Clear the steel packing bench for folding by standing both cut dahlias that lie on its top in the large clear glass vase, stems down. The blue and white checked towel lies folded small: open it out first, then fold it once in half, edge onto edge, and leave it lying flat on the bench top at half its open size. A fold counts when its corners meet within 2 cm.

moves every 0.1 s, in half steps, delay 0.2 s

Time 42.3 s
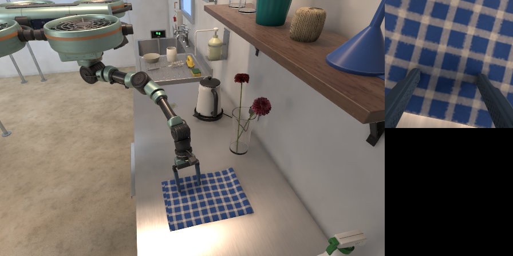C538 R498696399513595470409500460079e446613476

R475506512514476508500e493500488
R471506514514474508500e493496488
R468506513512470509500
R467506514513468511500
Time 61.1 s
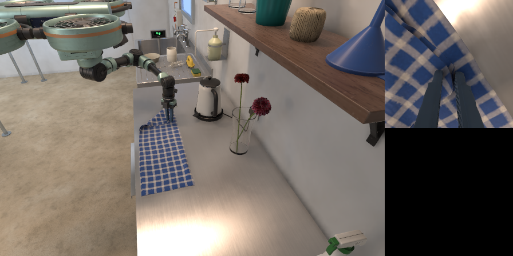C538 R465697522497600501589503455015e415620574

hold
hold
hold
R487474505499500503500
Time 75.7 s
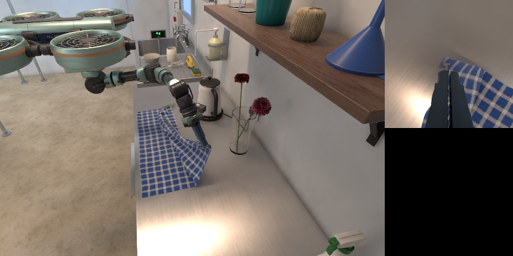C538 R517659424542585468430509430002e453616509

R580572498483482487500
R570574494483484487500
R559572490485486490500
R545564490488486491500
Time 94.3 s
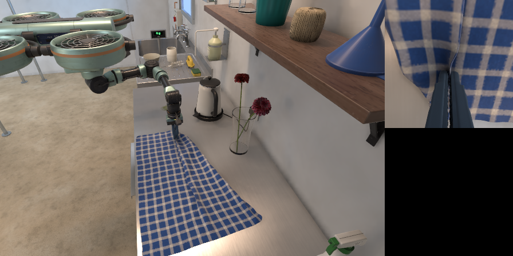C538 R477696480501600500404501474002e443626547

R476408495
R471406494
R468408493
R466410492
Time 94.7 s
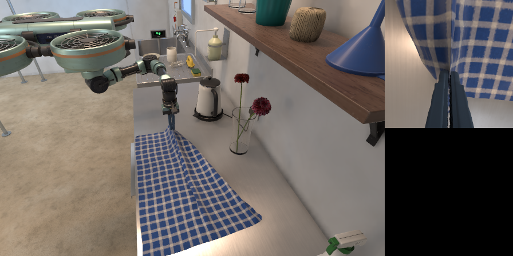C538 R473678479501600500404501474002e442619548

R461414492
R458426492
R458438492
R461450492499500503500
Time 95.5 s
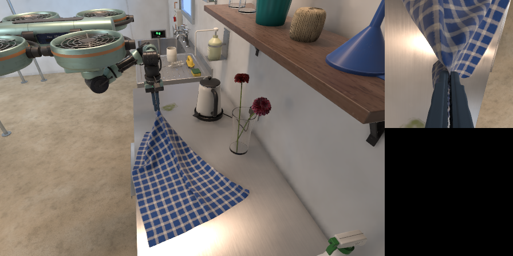C538 R457648476500600500404500474002e438602547

R500502500
hold
hold
hold
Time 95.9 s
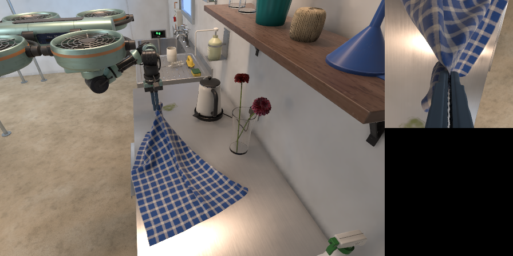C538 R456648476500600500404500474002e438601547

hold
hold
hold
hold
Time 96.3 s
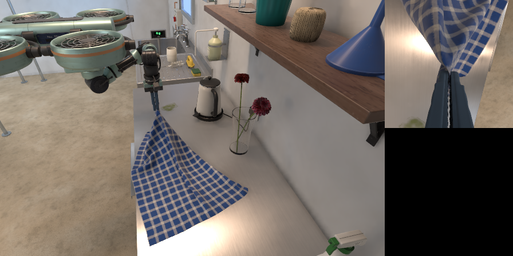C538 R456648476500600500404500474002e438601547

hold
hold
hold
hold
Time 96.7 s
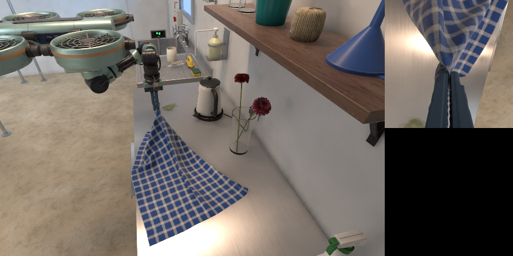C538 R456648476500600500404500474002e438601547

hold
hold
hold
hold
hold
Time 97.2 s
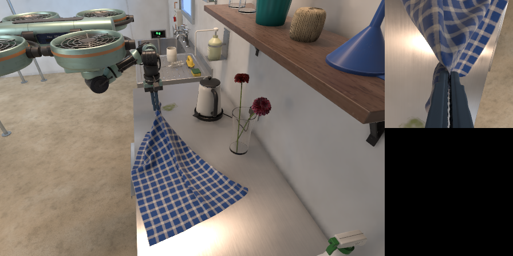C538 R456648476500600500404500474002e438601547

hold
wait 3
R479518496501500502500
R458536492502500503500
R448546490503500505500
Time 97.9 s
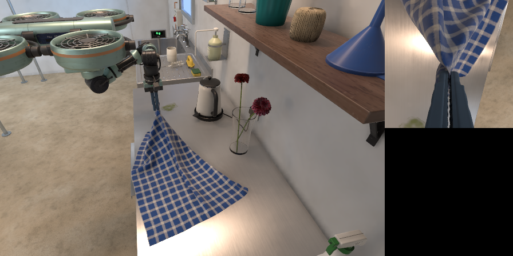C538 R456648476500600500404500474002e438601547

R447548491503500505500
R448550490504500507500
R451552491504500507500
R450554489504500507500
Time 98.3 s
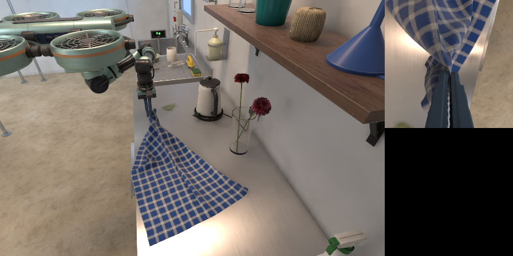C538 R446657474497600502404498474002e439604547

R451554491503500505500
R457556493503500505500
R464558493505500504500e519526480
R473560493
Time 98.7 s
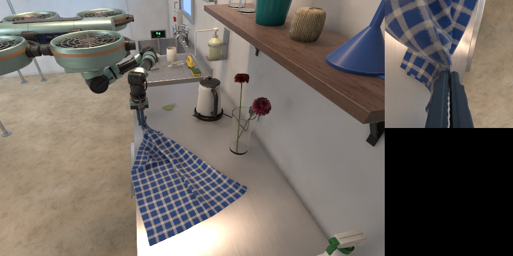C538 R435669472493600505404494474002e442607544

R481558495
R486554496
R492550498
R495546499
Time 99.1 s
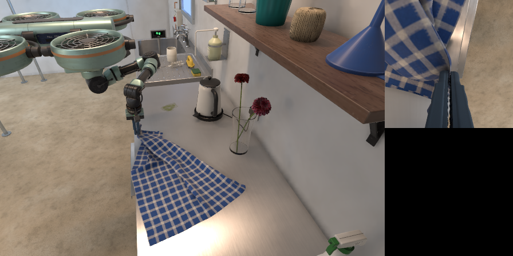C538 R429682471491599508404493473002e445612540

R496542500
R497526499
hold
hold
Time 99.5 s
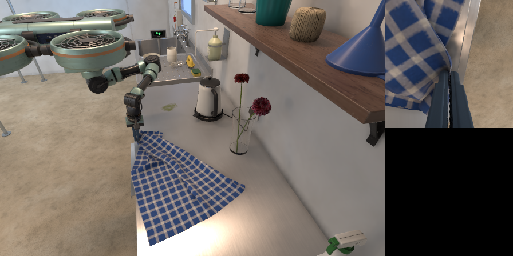C538 R427693470491599508404493473002e447617539

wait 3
R501500502500500500510
hold
R500500500
hold
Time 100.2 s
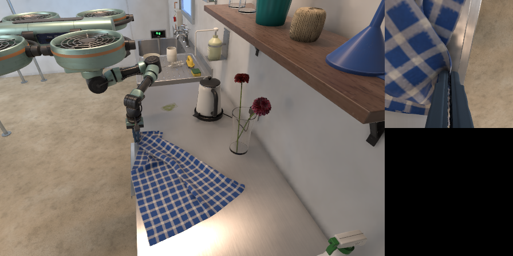C538 R427694470491599507404493473002e447618539

hold
hold
hold
hold
R500500500500500500512
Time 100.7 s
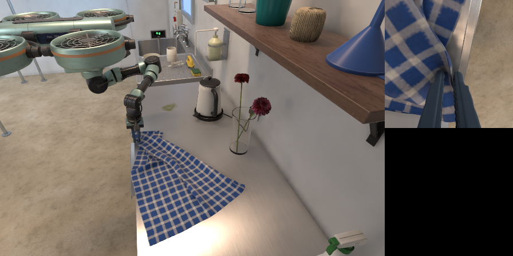C538 R427694470491599507404493473012e447618539

hold
hold
hold
R500492500
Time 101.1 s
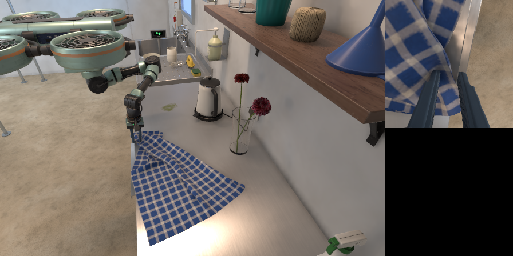C538 R427694470491599507404493473024e447618539

R500468500
R507444496500498500504
R526434485499496498500
R550432474498494497512
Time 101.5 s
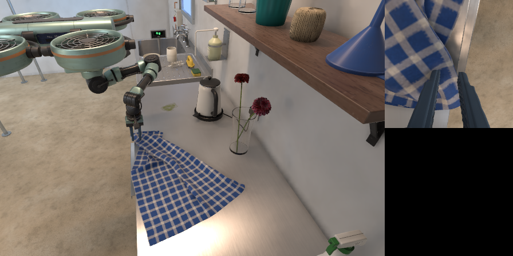C538 R427689470491599507404493473024e446616539

R569438463496492493500
R581444456495490491507
R586446453495488491500
R581448456493488492505
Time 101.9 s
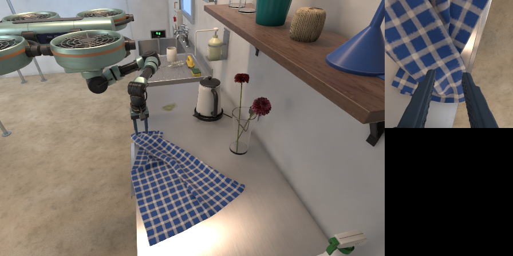C538 R440675464494600505405496468042e446609537

R569456463494492494500
R551468473497494495500
R527484487
hold
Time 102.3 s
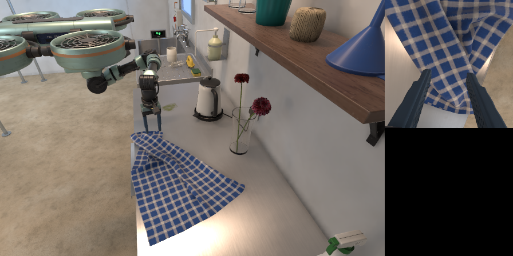C538 R456664455498600500408499461048e447605530

R500500500499500498500
hold
R504504491499498498504
R516514463496494498500
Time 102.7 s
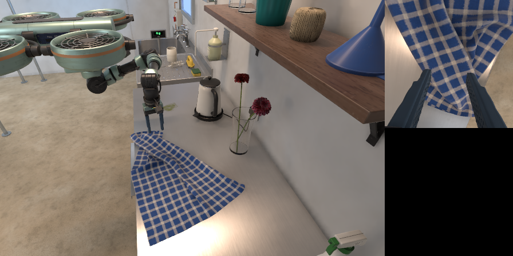C538 R458663454500600500408500460048e447604528

R528524436494488497505
R537532416493484495500
R542536409492484493506
R545536405491484492500
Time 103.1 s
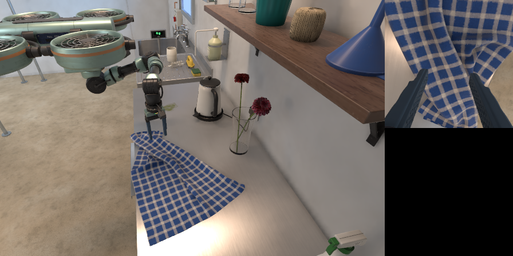C538 R462667444502600497411500455057e449605522

R544534404491482492505
R544536404490482494500
R544536404489482493505
R545536405491482492500
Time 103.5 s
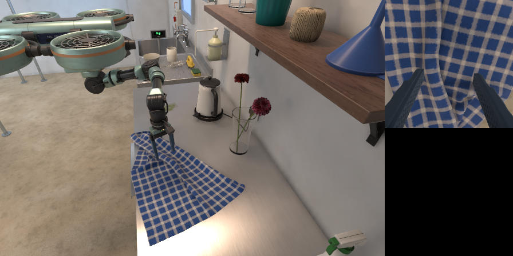C538 R472674423507599492418501443068e452610505

R545534405491482492505
R544536404489484493500
R540540413490486494500
R530548439493488495500
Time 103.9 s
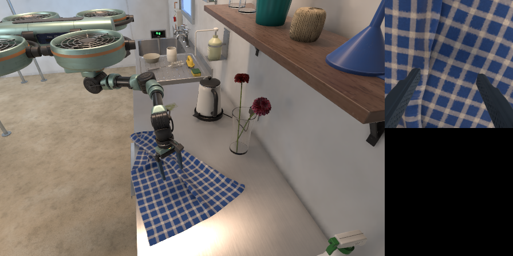C538 R482682403514598487426501433078e449617485

R518548467
R508528486498498497500
hold
hold
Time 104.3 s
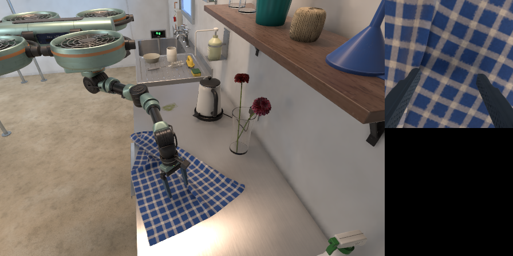C538 R487692391517597484431500428078e442625469

hold
hold
R500514500
R500528500
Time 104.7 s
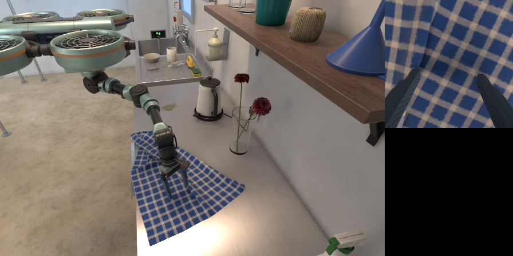C538 R487692391518597484431500428078e442625469

R500530500
R500524500
R500512500
hold
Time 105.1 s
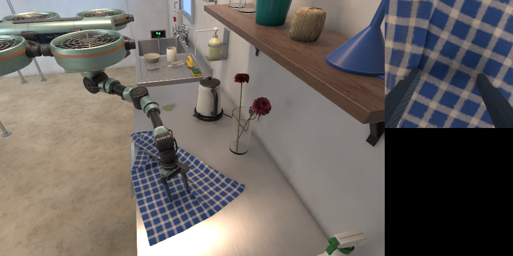C538 R487697391518597483431500428078e442628469

hold
hold
R502506487498502497500
R504506475494502494500
R507506464491504492500
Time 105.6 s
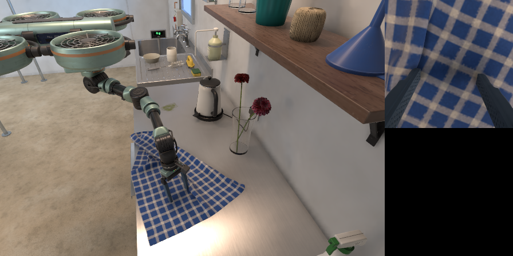C538 R487697391518597483431500428078e442628469

R507506457489506488500
R507506452486506487500
R510506448484506484500
R511506443480506481500
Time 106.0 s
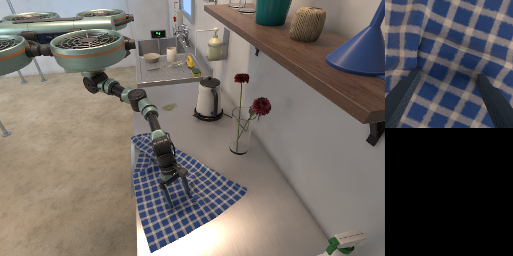C538 R489697383525594475428500430078e440629466

R511506438476508479500
R511506438475508477500
R510506441474508478500
R509506444473508476500
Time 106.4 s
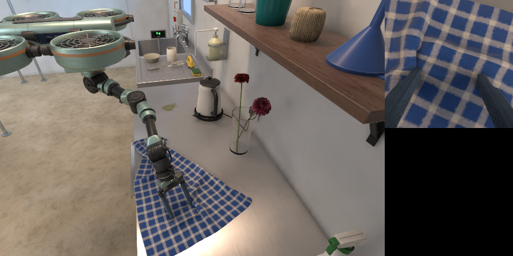C538 R491697371536584459425500434078e439631465

R510506446473506476500
R508506449472506479500
R505506453475506480500
R504508459478506482500
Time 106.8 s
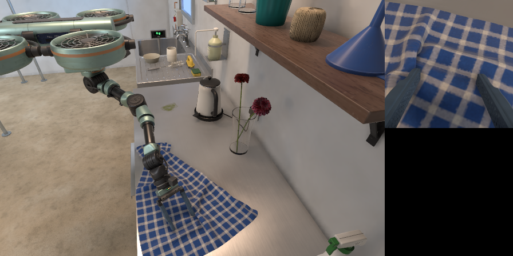C538 R494696359547567442422500437078e439635464

R503502468480506486500
R498478488488504491500
R493450504499502498500
R494434526507500505500
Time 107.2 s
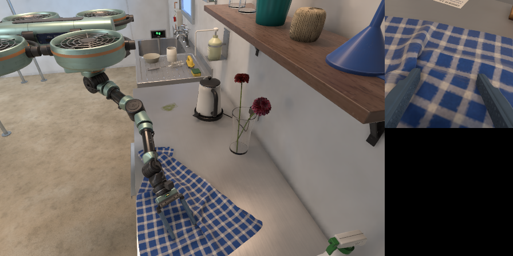C538 R495696351551551431419500441078e436640462

R491440544518502511497
R492460555526504517500
R494478561532504519496
R494482561532504521500
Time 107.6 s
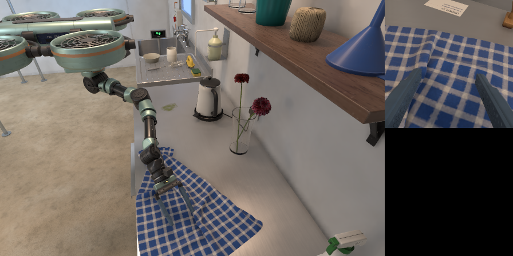C538 R493683358548559435419501442075e443630470

R492482562532504521497
R492482562532506521500
R492482562531506522497
R495482563531504522500
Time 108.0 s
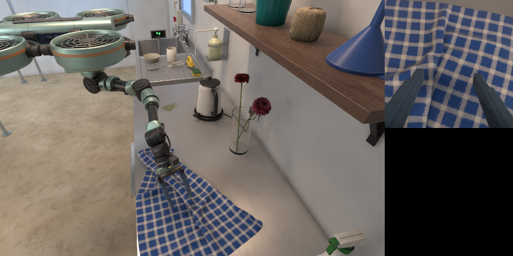C538 R491679372536579450417502444068e445621474

R495482563532504519497
R492480562532504519500
R490480568532504521496
R486478577532506521500
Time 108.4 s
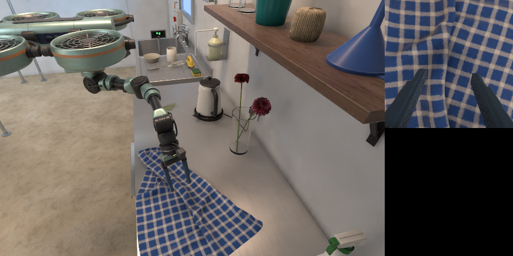C538 R490674386521593469414502448062e444617474

R482478589532506519495
R473482603527506515500
R469486615521508513497
R465490617514508508500
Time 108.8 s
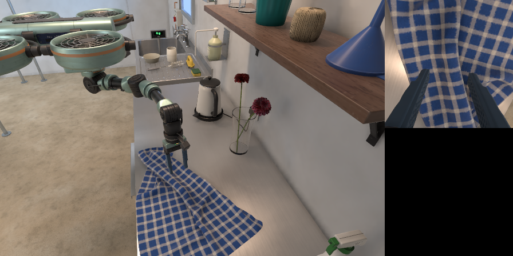C538 R486670403506599491412501452053e442614471

R461496612507508505500
R461500601504508502500
R467502583503506501500
R478502554
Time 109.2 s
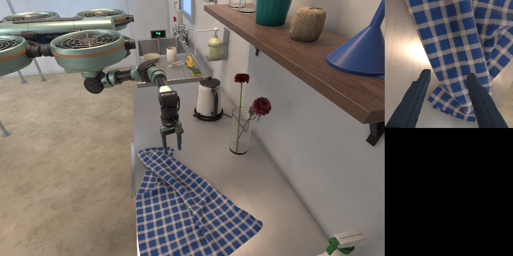C538 R478668428501600499409500458050e450607495

R490502522501500502497
R498502504501500502497
R500502500500500500500
hold
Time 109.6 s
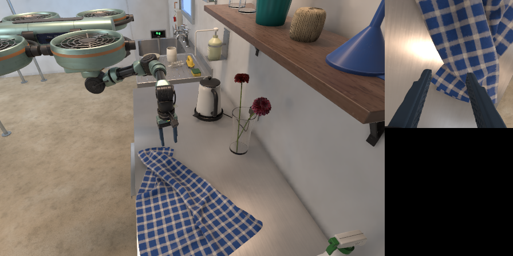C538 R475668437500600500408500460047e450605509

hold
R500502500500502500497
R500516509500510500500
R500534521499520503494
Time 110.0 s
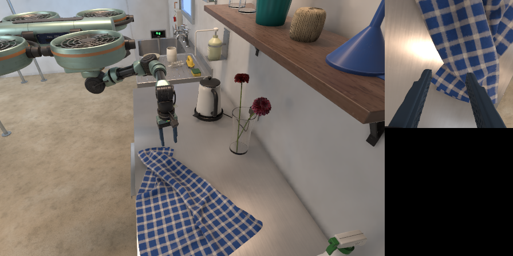C538 R475668438500600500408500460044e450605509

R500546528499526503500
R498552533501530502494
R498554533501532502500
R498554533499534503494
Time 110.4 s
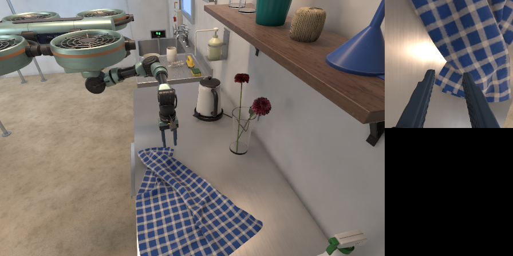C538 R474676442499600500403499475032e451608513

R498554533498534501500
R498554533500532500497
R500550528501526502500
R499544522501520502500
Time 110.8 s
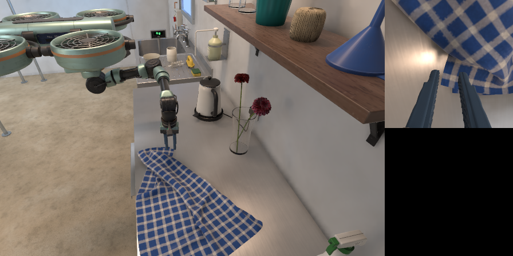C538 R474688450498600500400498501023e452615520

R500534512
R500524504500504500500
R500514500
hold
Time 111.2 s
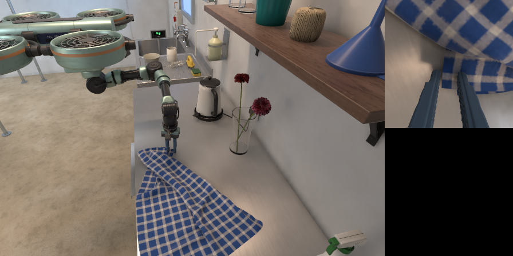C538 R474697453497600501401497513023e452619523

hold
R500502500
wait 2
R498500501500498500494
R496500500500498500489
R496502500
